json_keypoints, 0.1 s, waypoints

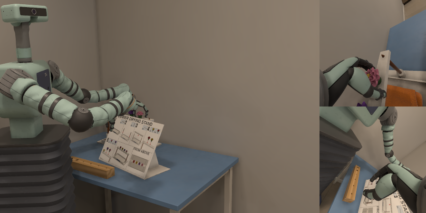R 350 26 306, -18 20 -96, -52 81 26, 15, tips 13 20 104, 13 59 105, 6 36 62. L 483 628 208, 1 -2 -100, -98 -18 -1, 58, tips 13 -3 104, 20 -74 106, 6 -74 105. Base. Camera 551 -1570 746, 3 98 -21, 100 -3 -2
{"right": {"points": [372.3, 2.4, 421.2, 359.4, 11.7, 300.9, 341.3, 40.2, 310.2], "thumb": [12.9, 20.1, 104.5], "index": [12.9, 59.0, 105.3], "middle": [5.5, 36.4, 62.4]}, "left": {"points": [480.9, 631.0, 328.2, 444.3, 621.3, 207.8, 521.0, 635.5, 208.6], "thumb": [12.5, -3.4, 104.5], "index": [20.0, -74.1, 105.6], "middle": [5.7, -74.0, 105.2]}, "base": [0.0, 0.0, 0.000]}

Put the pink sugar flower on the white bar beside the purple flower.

{"right": {"points": [370.8, 3.3, 421.8, 359.1, 11.5, 301.4, 340.4, 40.8, 310.5], "thumb": [12.9, 19.9, 104.5], "index": [13.0, 59.5, 105.3], "middle": [5.5, 35.7, 61.9]}, "left": {"points": [481.8, 630.1, 342.6, 444.5, 620.9, 222.2, 522.3, 635.3, 223.0], "thumb": [12.6, -3.6, 104.5], "index": [20.0, -74.4, 105.6], "middle": [5.6, -74.4, 105.3]}, "base": [-0.2, 0.4, 0.000]}
